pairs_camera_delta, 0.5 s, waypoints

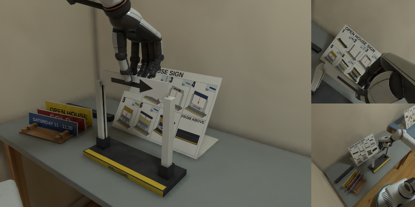R -71 -77 701, -3 94 35, 53 -28 80, 0, tips 22 57 177, 31 77 178, 5 76 177, -18 85 172, -39 88 155. Base. Camera 467, 2 -94 -34

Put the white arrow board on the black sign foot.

position x=-4 y=+135 z=+48 rotation rx=+0.0 ry=+0.0 rz=-0.1 thumb thumb_x=+3 thumb_y=+26 thumb_z=-10 index index_x=-1 index_y=-13 index_z=-6 middle middle_x=+1 middle_y=-11 middle_z=-6 ring ring_x=+0 ring_y=+1 ring_z=+0 | base forward=+0 left=+0 turn_left=+0.0
